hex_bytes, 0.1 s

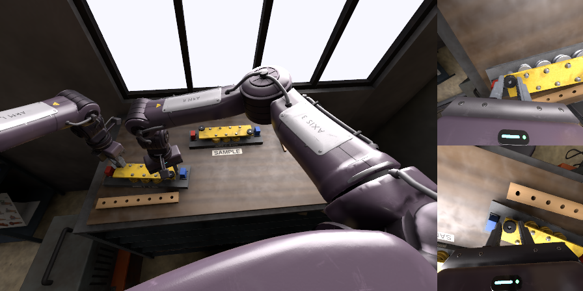R -178 577 317, 1 100 0, -90 0 -43, 35. L -384 578 365, 0 100 0, 93 0 -38, 26. Base. Camera 660, 0 79 61, 100 0 0

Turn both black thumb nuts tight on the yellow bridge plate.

8008008008047FF5AEAF6800800800800800800FF9800800800
